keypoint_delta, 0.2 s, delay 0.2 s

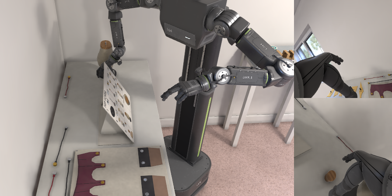R -235 1040 1600, 0 100 0, -99 0 -15, 81, tips 13 -10 103, 20 88 105, 5 90 105, -8 33 59, -18 32 51. L 119 661 864, -60 79 -11, 67 57 47, 81, tips 13 10 103, 20 -89 104, 5 -89 105, -8 -33 56, -18 -33 50. Base. Camera 1124, 2 60 80, 100 -4 0

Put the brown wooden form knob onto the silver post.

R499523500475499495527500503t500520502i500488500m500485500r500500497l500501499 L500500500t500500500i500500500m500500500r500500499l500500500 B500500500
